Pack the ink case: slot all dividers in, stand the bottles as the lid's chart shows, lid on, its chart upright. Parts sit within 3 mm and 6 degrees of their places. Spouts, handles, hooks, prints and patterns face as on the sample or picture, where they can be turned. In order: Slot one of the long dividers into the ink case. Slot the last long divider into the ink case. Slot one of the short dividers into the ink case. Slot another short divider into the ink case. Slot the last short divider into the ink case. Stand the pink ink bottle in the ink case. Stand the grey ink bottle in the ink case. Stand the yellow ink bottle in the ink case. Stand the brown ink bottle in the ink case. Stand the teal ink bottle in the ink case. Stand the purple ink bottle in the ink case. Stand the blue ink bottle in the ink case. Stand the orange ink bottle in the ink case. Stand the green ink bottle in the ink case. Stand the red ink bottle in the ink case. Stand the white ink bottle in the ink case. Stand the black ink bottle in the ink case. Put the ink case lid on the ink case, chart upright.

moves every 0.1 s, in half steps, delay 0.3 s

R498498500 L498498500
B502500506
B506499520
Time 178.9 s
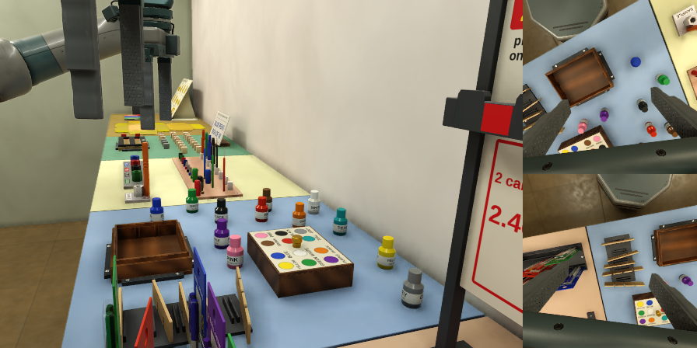C515 R459513364500600500501500600128e430460285 L449529451500600500501500600128e417477529

B511499538
B515499552
B517499559
B517499558
R494498498 B514499548
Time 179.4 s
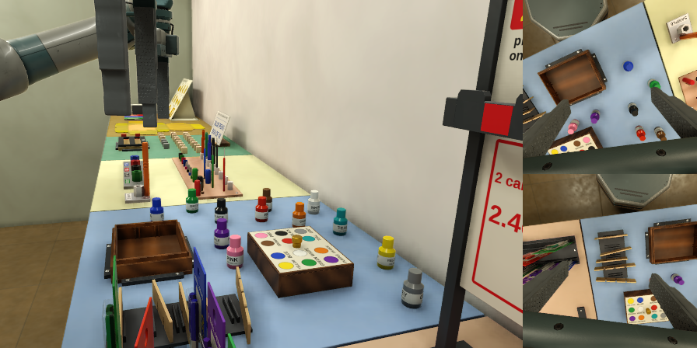C515 R464513373500600500493500600128e438460291 L447529460500600500493500600128e411477533

B509499532
hold
hold
hold
hold
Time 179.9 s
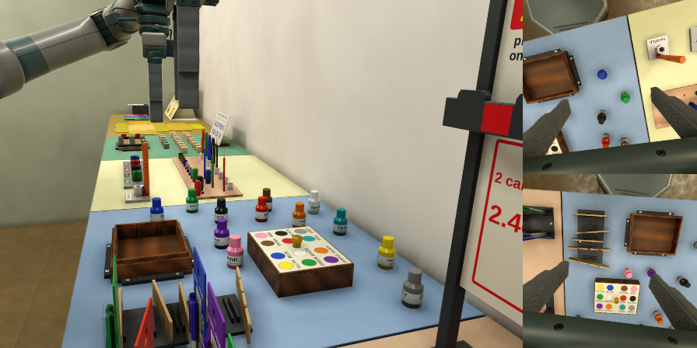C515 R473514397500600500476500597128e463460312 L441529479500600499476501597128e392477545

hold
L500500500
hold
hold
R506522492500512500460 L508496515
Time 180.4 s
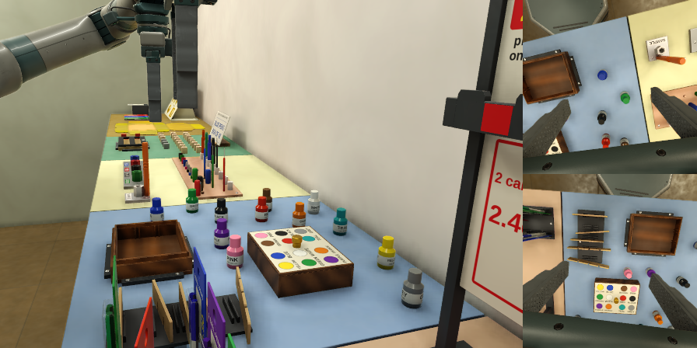C515 R473513396500600500476500597128e463460312 L441529478500600500476500597128e392477545

R518548487500526500460 L521494538
R531578480500552500460 L538494565
R538594479500574500460e510534476 L546492580
R541604474501590498460e510534476 L544492579
R541606474501594498467e509534478 L534492565
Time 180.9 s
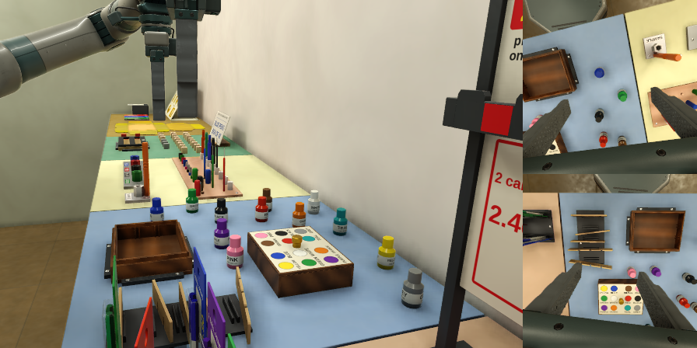C515 R474518395500600500485500599084e464461312 L443529482500600500476500597128e391477546

R539606473501596498500e512538481 L520494540
R542606472501596498500e512538486
R542608472500596500500e514542490
R541606474500596500500e515542492
R538608475501598498500e516544495
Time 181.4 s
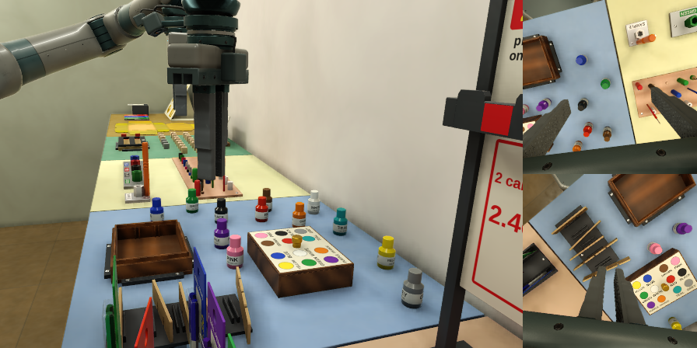C515 R484541390500600500550500587015e466469307 L451528496500600499476501597128e388481549

R534606477501594498500e515544497
R528598481501576498500e515544501
R521580486501554498500e514540503
R512552490501530498500e510526503
hold
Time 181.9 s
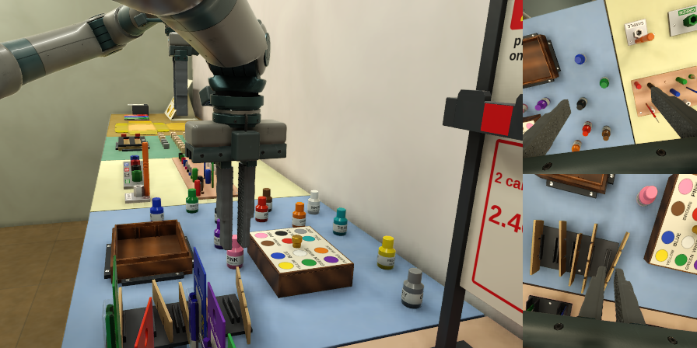C515 R492565384500600500594500533015e469477305 L452528496500600500476500597128e388481549

hold
hold
hold
hold
hold
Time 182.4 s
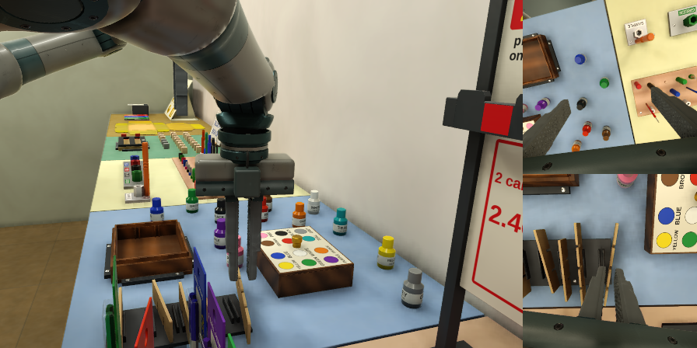C515 R495574383500600500599500515015e470482305 L452527496500600500476500597128e388481549

L497496496
R496496498
hold
hold
R498498499
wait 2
R499524502
R501548503
R501560503
R502552501
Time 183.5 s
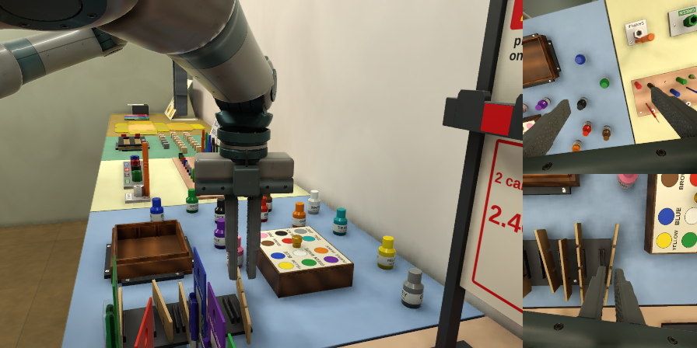C515 R494573383500600500599500515015e470482305 L452527496500600500476500597128e388481549

R500532500
L496496498
hold
hold
hold
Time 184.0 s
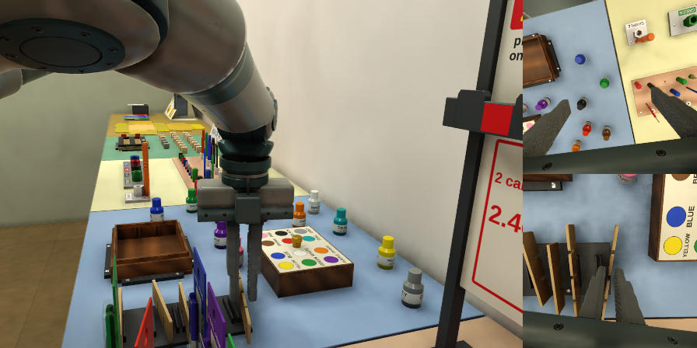C515 R495583384500600500599500516015e473488306 L452527496500600500476500597128e388481549

R498500499500500500486
hold
hold
hold
R496494498
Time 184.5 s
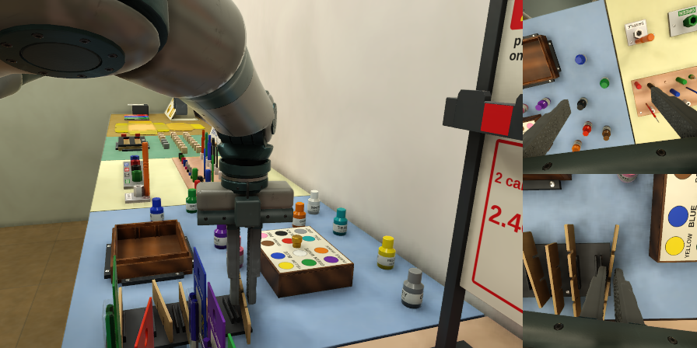C515 R495584384500600500599500516003e473488306 L451527496500600500476500597128e388481549

R496474500
R490450506
R471434530500496500500
R446434555500494500500e501456546
R427448579500492500500e507458569
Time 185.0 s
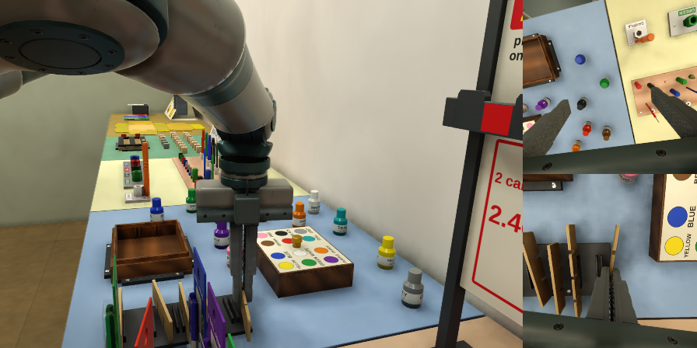C515 R495582384500600500599500516003e472487306 L452527496500600500476500597128e388481549

R416466592500490500500e509466582
R412480596499490502500e512476590
R410488595499488502500e511482596
R411494593500490500500e509486599
R410496595502490501500e505490602
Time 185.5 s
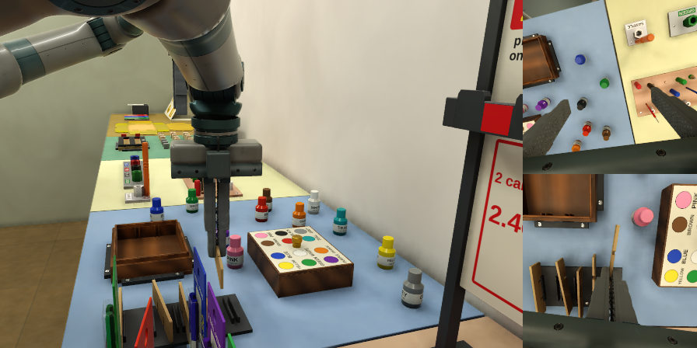C515 R482571398501600500598499521003e472479315 L451527496500600500476500597128e388481549

R410500595502490501500e503494607
R411502593502488501500e498496607
R424508580
R440512563502494501500
R463510537
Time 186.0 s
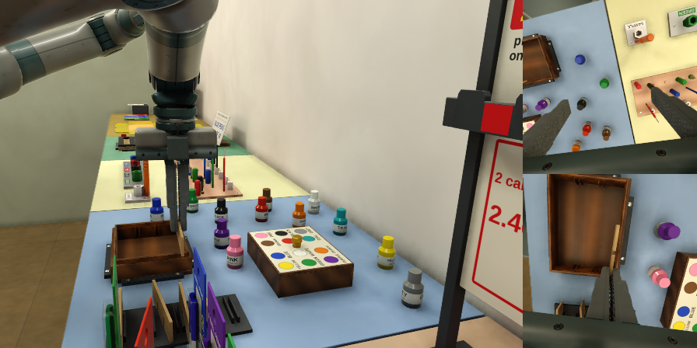C515 R463570419500600499596500528003e474475337 L451527496500600500476500597128e388481549

hold
hold
hold
hold
hold
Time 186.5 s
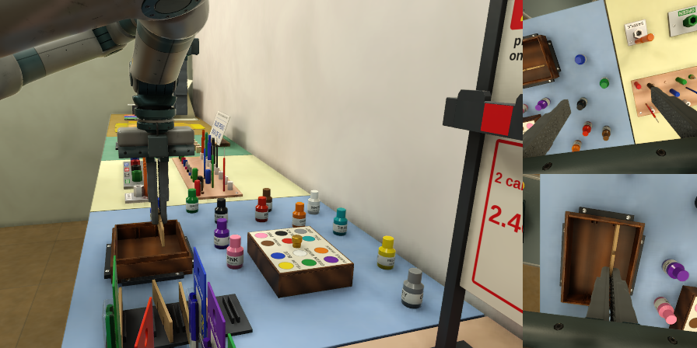C515 R453572430500600500595500531003e473475352 L451527496500600500476500597128e388481548

R498508499
R498516499
R499524497
R499524497
R499530497
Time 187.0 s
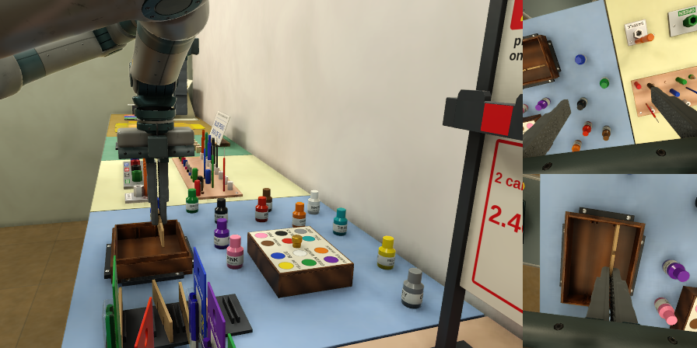C515 R453573430500600500595500531003e473475352 L451527496500600500476500597128e388481549

R498536499
R498542499
R499544497
R499532497
hold
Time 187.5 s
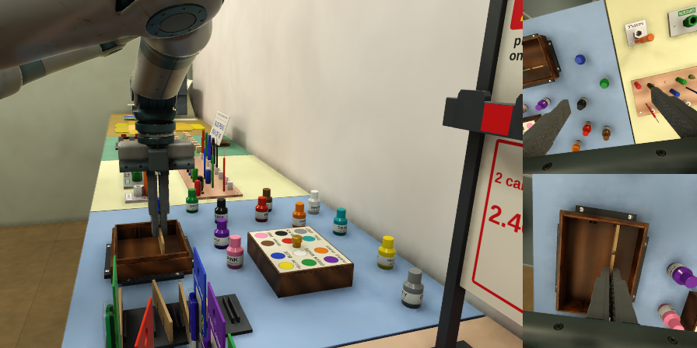C515 R453579430500600500595500531003e474479354 L451527496500600500476500597128e388481549

hold
hold
hold
R498506499500500500511
hold
hold
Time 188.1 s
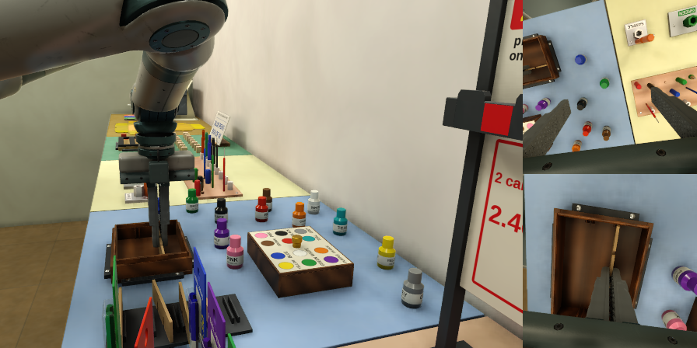C515 R453583430500600500595500531003e475483354 L451527496500600500476500597128e388481549

hold
R497492496
R497470496e495480497
R501446494e490462488
R512424477e490454463
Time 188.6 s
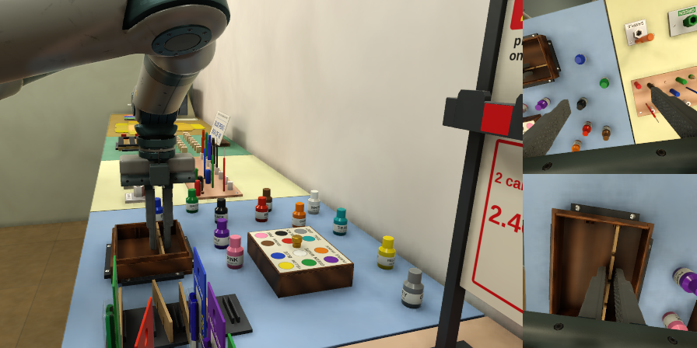C515 R454585430500600500595500531014e475483355 L452527496500600500476500597128e388481549

R523420451
R541438422
R553462399
R559484387
R563494384e494508377
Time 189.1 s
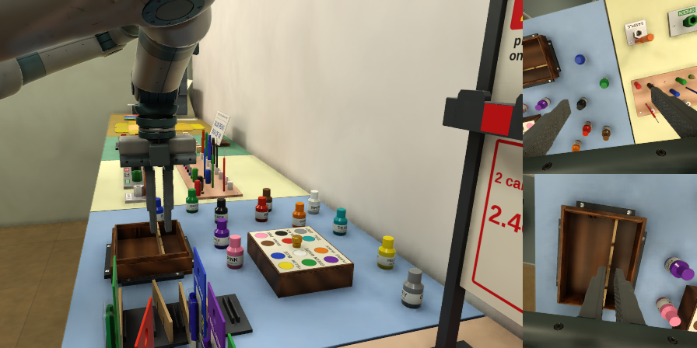C515 R455574427500600500595500531014e474476349 L451527496500600500476500597128e388481549

R564498382e488510381
R563500384e483512381
R561504383e481520386
R560508385
R551518402
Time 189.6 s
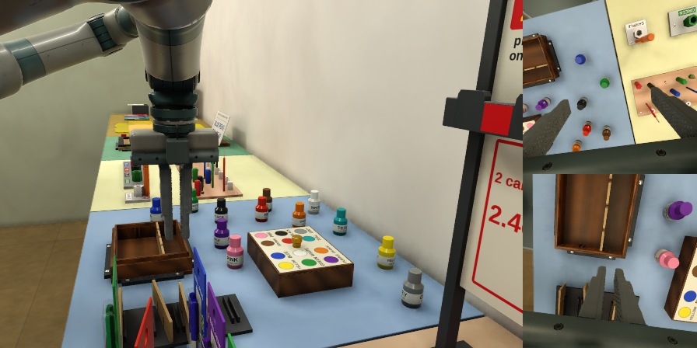C515 R468569404500600501595500531014e473475323 L452527496500600500476500597128e388481549

R539526426
R522522457
R510512480
hold
hold
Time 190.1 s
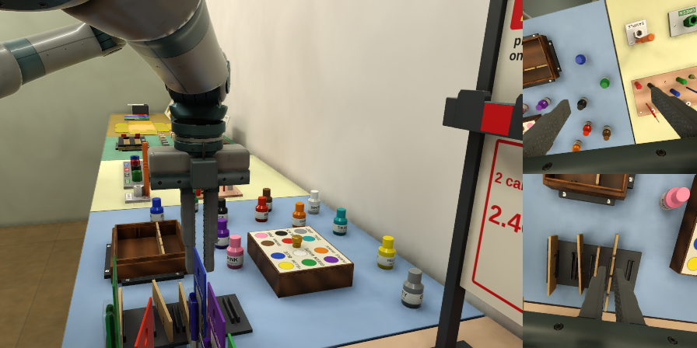C515 R480572382500600501595500531014e468480301 L451527496500600500476500597128e388481549

hold
hold
R498522499
R497546501
R497558501e513528514
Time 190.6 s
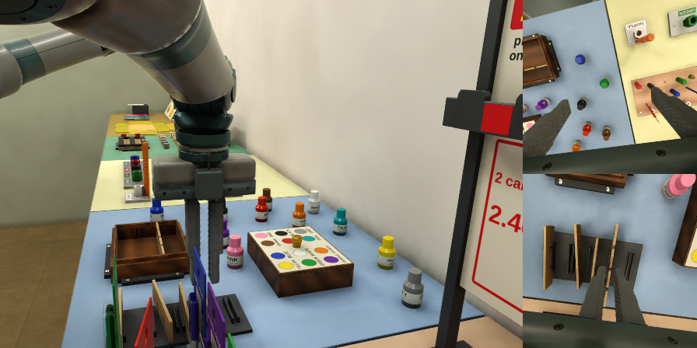C515 R481574379500600500595500531014e468482299 L451527496500600500476500597128e388481549

R500550500
R500530500
hold
hold
R498500499
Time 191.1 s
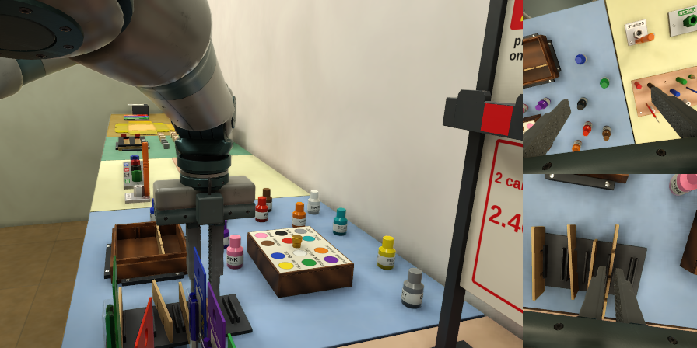C515 R482583380500600500595500531014e470486300 L452527496500600500476500597128e388481549

hold
hold
hold
R498498499500500500486
hold
hold
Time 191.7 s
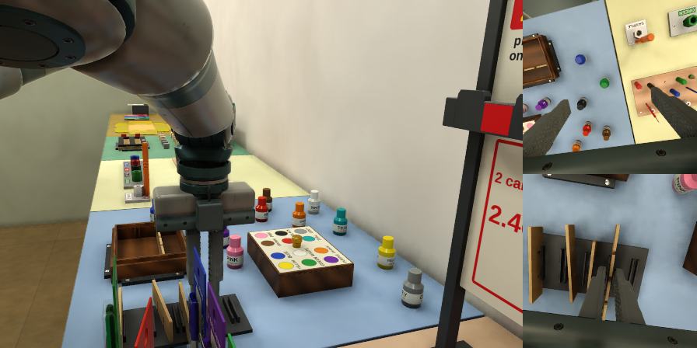C515 R482584380500600500595500531014e470487300 L451527496500600500476500597128e388481549

hold
R498494499
R497474501
R492450507
R474436529
R451436556
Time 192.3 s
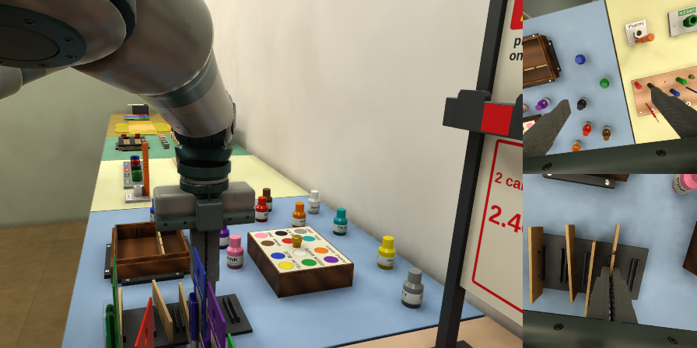C515 R482584380500600500595500531003e470487301 L451527496500600500476500597128e388481549

R433448580e513456579
R425464592
R420478598
R420488598
R417494599e512484615
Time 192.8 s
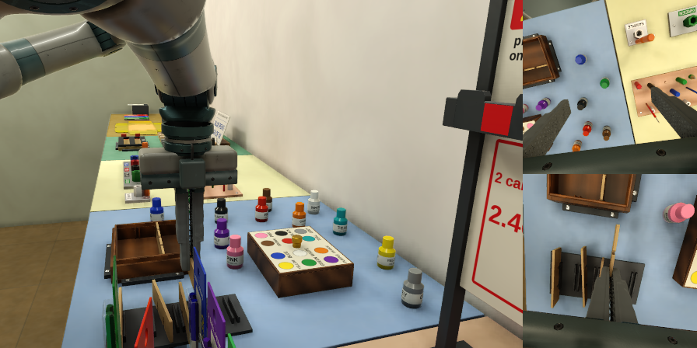C515 R473572390500600500595500531003e470479307 L451527496500600500476500597128e388481549

R418498597e508484619
R420500598
R421502596
R430508583
R443512565
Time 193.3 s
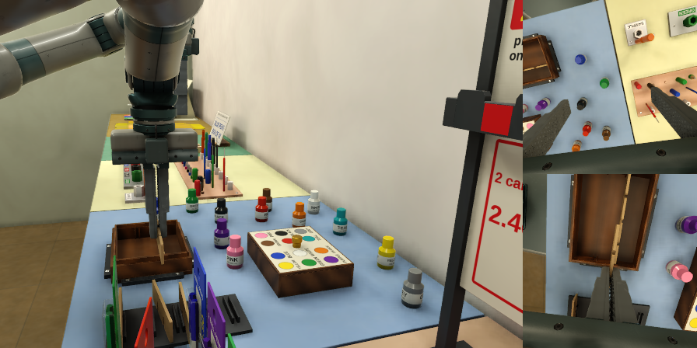C515 R456570411500600499595500531003e473474331 L451527496500600500476500597128e388481549

R467510537
R485504517
hold
hold
hold
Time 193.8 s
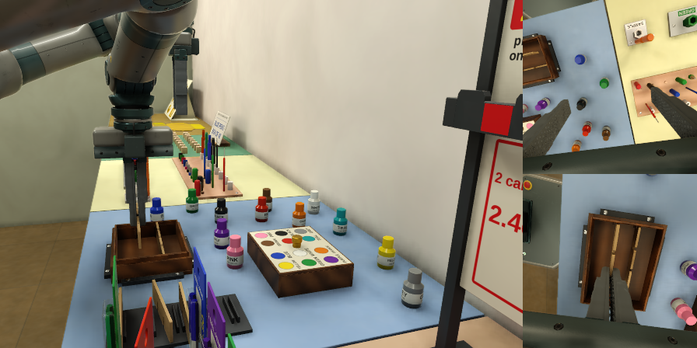C515 R444572426500600500595500531003e473473352 L451527496500600500476500597128e388481549

hold
R499510497
R500520496
R500526496
R499526497
R499530497e503516511
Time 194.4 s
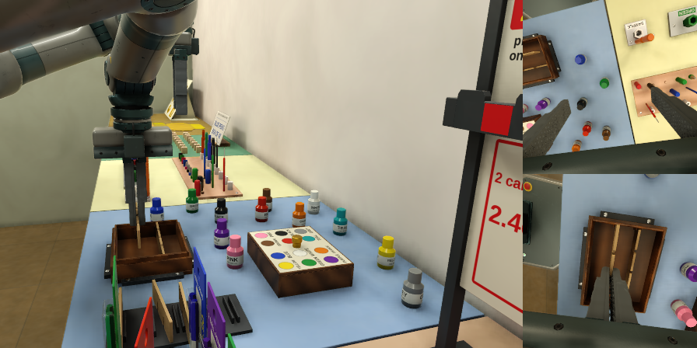C515 R444572427500600500595500531003e473474353 L451527496500600500476500597128e388481549

R499536497
R497542496
R499544497
R499532497
R499518497
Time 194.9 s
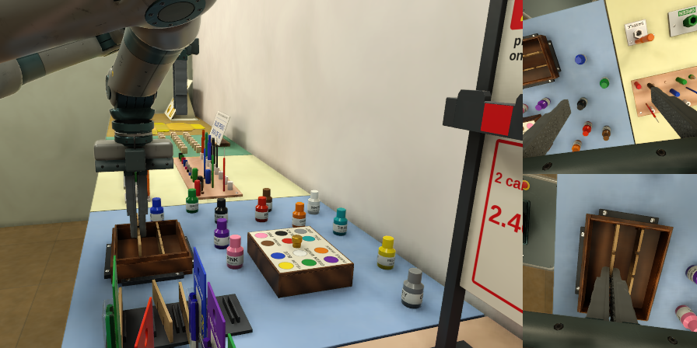C515 R444578427500600500595500531004e474477354 L451527496500600500476500597128e388481549

hold
hold
hold
R499506497500500500511
hold
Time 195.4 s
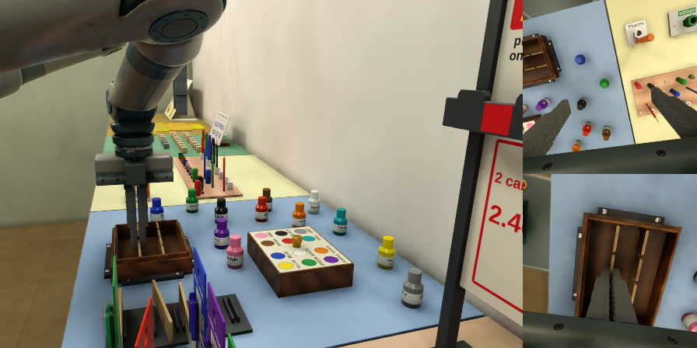C515 R444583427500600500595500531003e475480356 L451527496500600500476500597128e388481549

R499506497
hold
R497492496
R499470497
R501446494
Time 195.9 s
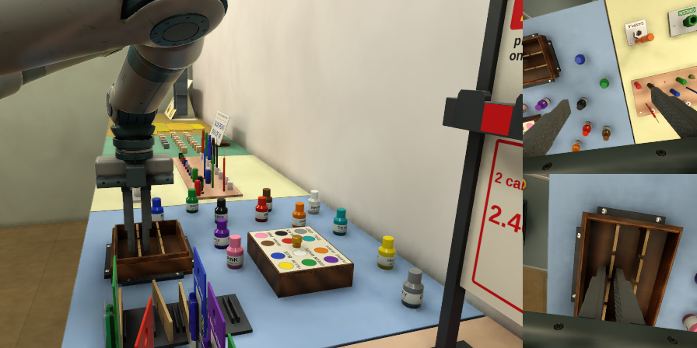C515 R445585427500600500595500531014e475481356 L452527496500600500476500597128e388481549

R512430477
R524430454
R542452423e497474402
R557474399e498490382
R565492388e498504370
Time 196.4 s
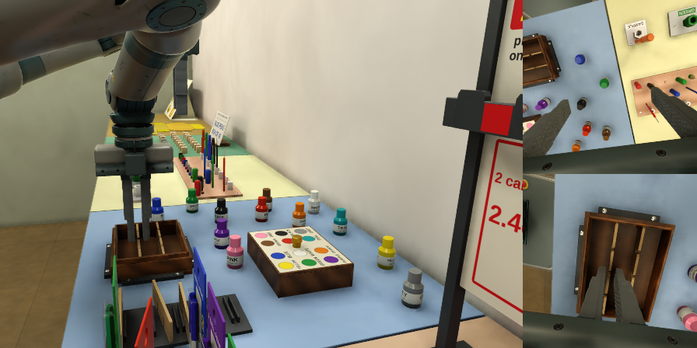C515 R445578426500600500595500531014e474477353 L451527496500600500476500597128e388481549

R568498382
R568500382
R568500382498502499500
R566500383e475520374
R565502385e470518385
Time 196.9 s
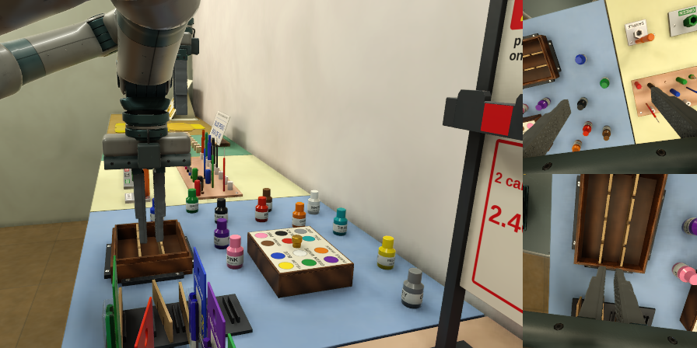C515 R457571406500600501595500531014e473474327 L452527496500600500476500597128e388481549

R557508399e471520404
R546512420e478524425
R528510451e487514460
R515504476e495508484
R504500493
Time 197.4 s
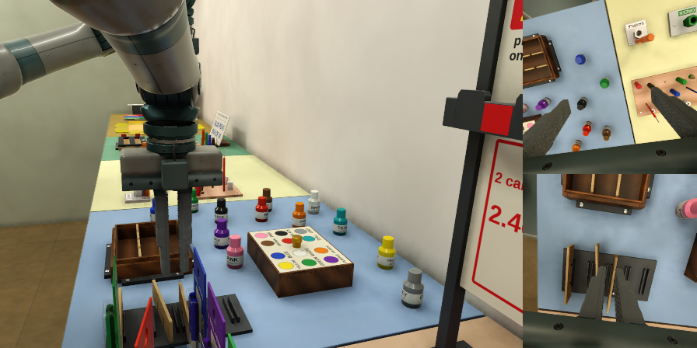C515 R471572381500600500595500531014e468478300 L451527496500600500476500597128e388481549

hold
hold
hold
R497522501
R497544501
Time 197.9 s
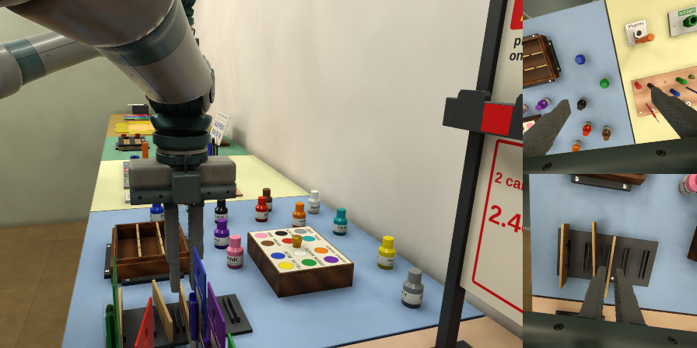C515 R475574375500600500595500531014e466480295 L451527496500600500476500597128e388481549

R497558501
R498550499
R498532499
hold
hold
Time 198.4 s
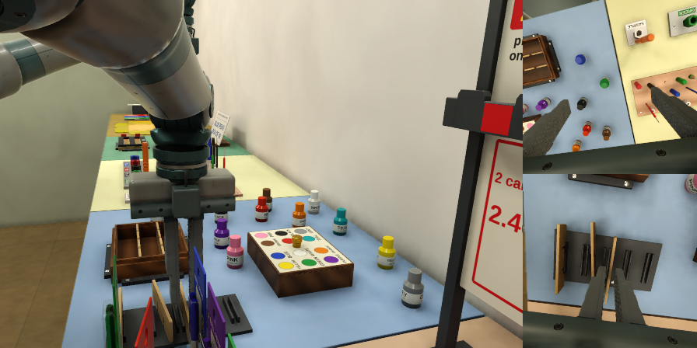C515 R475580375500600500595500531014e467484296 L451527496500600500476500597128e388481549

hold
hold
R498498499500500500486
hold
hold
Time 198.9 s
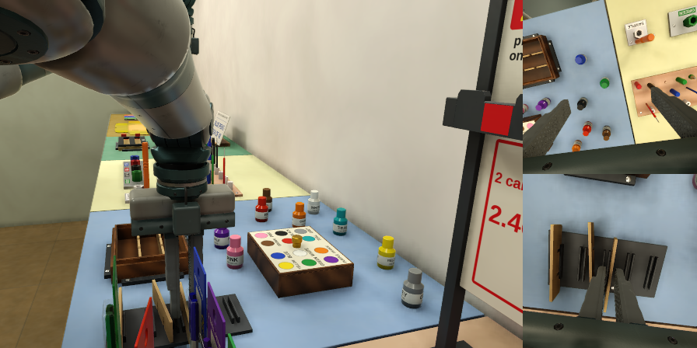C515 R475584375500600500595500531014e468486296 L451527496500600500476500597128e388481549

hold
R497484501
R495458506500498500500e495474504
R485438528500482500500e499460520
R467432564500456500500e511456557
R452444597500428500500e524466589
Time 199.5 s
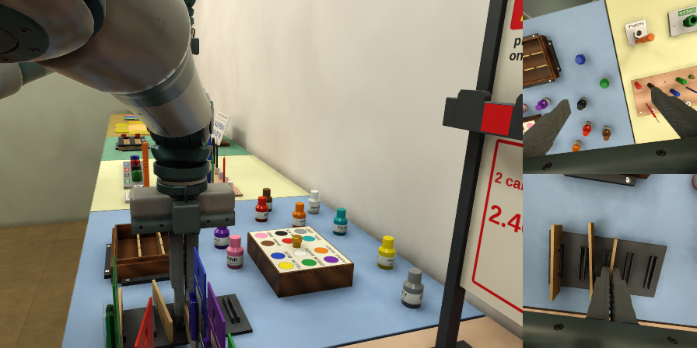C515 R475583376500600500595500531003e468486296 L452527496500600500476500597128e388481549

R443460617500410500500e530476615
R440476624500404500500e531488627
R437486625500402500500e528498632
R436492627502400501500e524506636
R436496627502400501500e518514638
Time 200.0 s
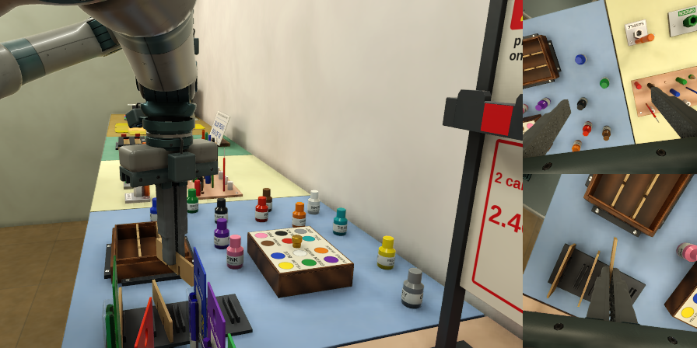C515 R467571392501600500574500568003e470478309 L451527496500600500476500597128e388481549

R436498627502400501500e511518639
R437502625502400501500e504524640
R442504616502412501500e497522627
R451510598502432501500
R464510569503458499500
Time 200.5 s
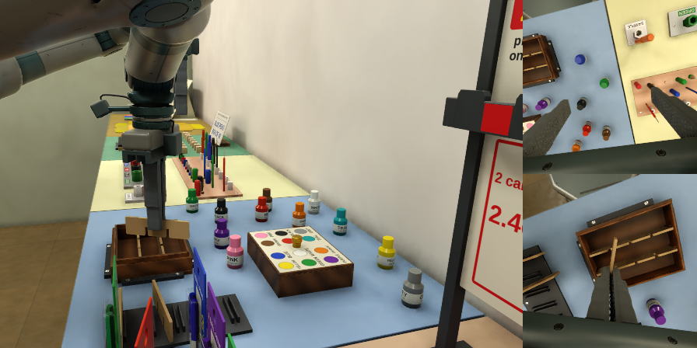C515 R454570420500600499508501600003e475478339 L451527496500600500476500597128e388481549

R479508536503478499500
hold
hold
hold
hold
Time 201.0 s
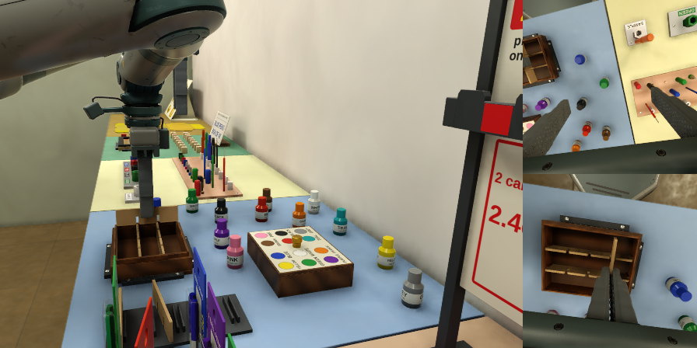C515 R446572437500600500469500595003e474482360 L451527496500600500476500597128e388481549

R499508497500502500500
R500516496
R500524496
R500526496
R499530497
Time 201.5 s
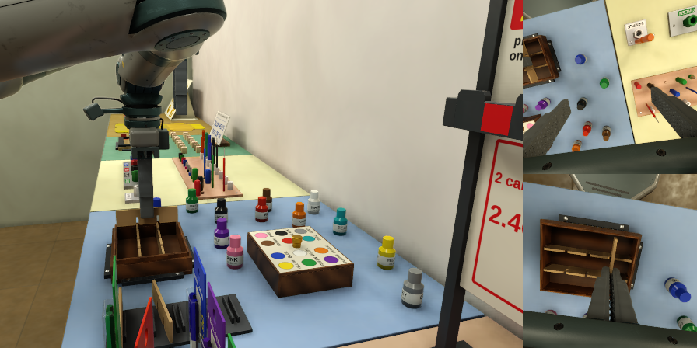C515 R446573437500600500469500595003e474482360 L451527496500600500476500597128e388481549

R498536499
R500542500
R498544499
R499532497
hold
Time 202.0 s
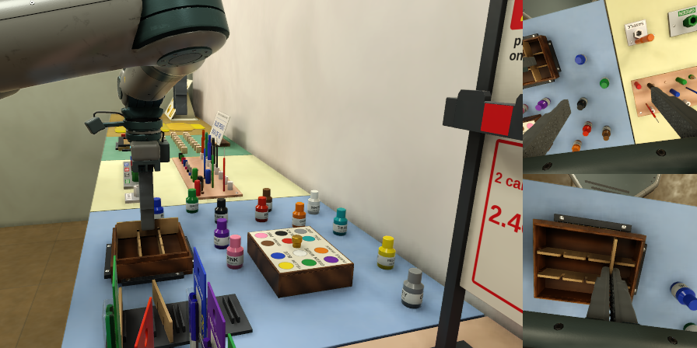C515 R446579437500600500469500595003e475486361 L451527496500600500476500597128e388481549

hold
hold
R499506497500500500511
hold
hold
hold
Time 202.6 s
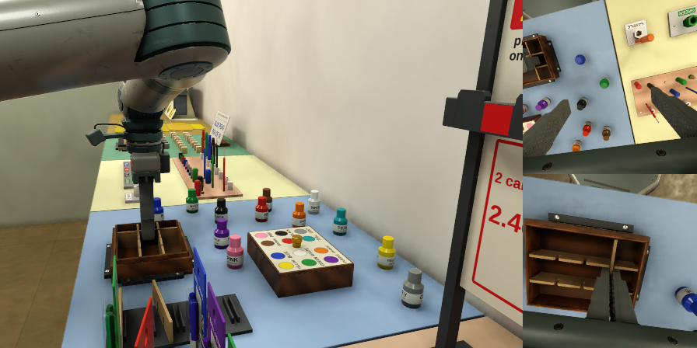C515 R446583437500600500469500595003e476490362 L451527496500600500476500597128e388481549

R498482499
R498458499
R501428494500510500500e490450488
R504402484500528500500
R511404458500548500500
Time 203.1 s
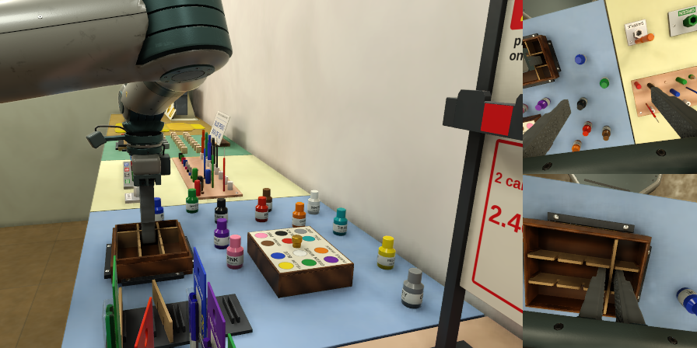C515 R446584437500600500469500595014e476490362 L451527496500600500476500597128e388481549

R522432423500564500500
R534468391500574500500
R542488375500580500500e500480374
R542498371500582500500e495484371
R542498373500580500500e488486367
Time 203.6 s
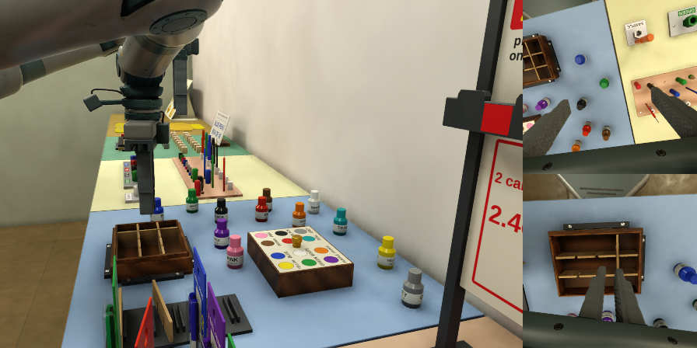C515 R448567432500600500492500600014e474478353 L451527496500600500476500597128e388481549

R539500374499580502500e483494369
R542500373499580502500e476498368
R542504373499580502500
R541512375498580499500
R535526390498570499500
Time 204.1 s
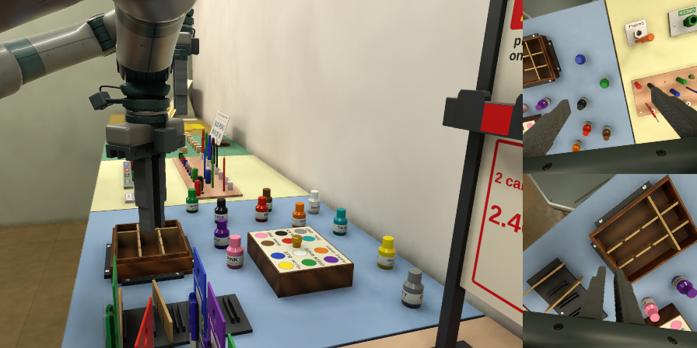C515 R457566405500600501550499587014e473474325 L451527496500600500476500597128e388481549

R527540415498552499500
R516540448498532499500
R507526474
hold
R499500497500500500500
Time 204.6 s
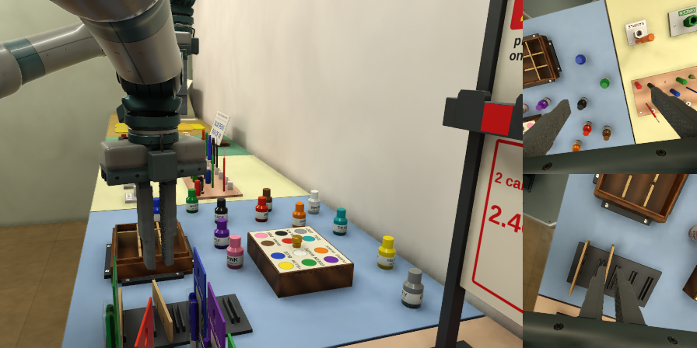C515 R466570380500600501588500548014e467477299 L451527496500600500476500597128e388481549

hold
hold
R498524499e506508510
R497546501
R497558501
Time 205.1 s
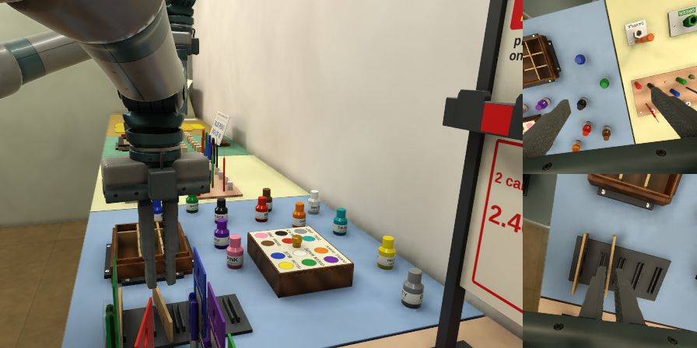C515 R467573377500600500591500542014e466480296 L451527496500600500476500597128e388481549

R498552499
R498532499
hold
hold
hold
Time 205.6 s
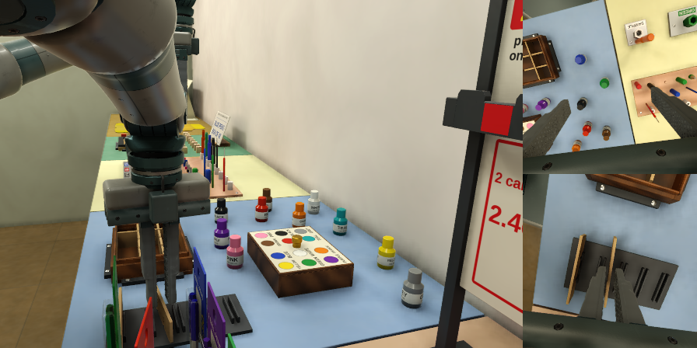C515 R467582377500600500591500542014e468484298 L452527496500600500476500597128e388481549

hold
R498500499500500500486
hold
hold
hold
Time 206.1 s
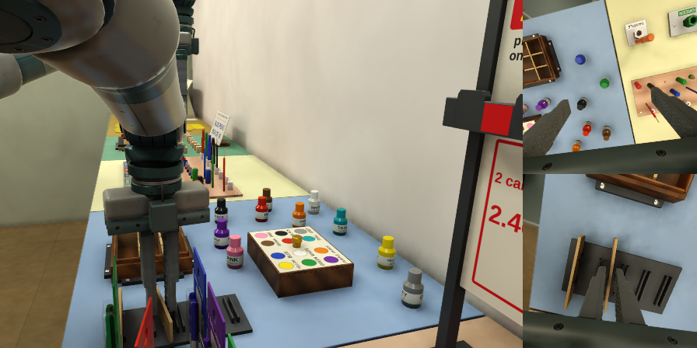C515 R467584377500600500590500543014e469485298 L451527496500600500476500597128e388481549

R498496499
R499474502
R496452507500494500500
R488436532500472500500
R477436562500448500500e510458559
R468448587500426500500e521464590
